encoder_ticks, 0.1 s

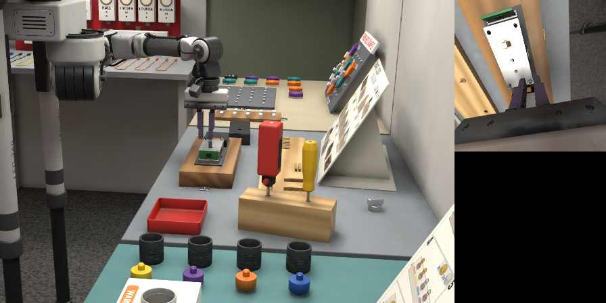R joints -101 93 83 134 -97 -93 56, 524 189 948, 0 1 -100, -100 0 0, 15. Torso joints 641. Base. Camera 719 -1506 1405, -8 96 -28, 100 9 2
901,3111,2987,3576,939,988,2688,15,641,0,0,2048

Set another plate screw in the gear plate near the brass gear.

909,3119,2966,3570,919,978,2683,15,642,0,0,2048
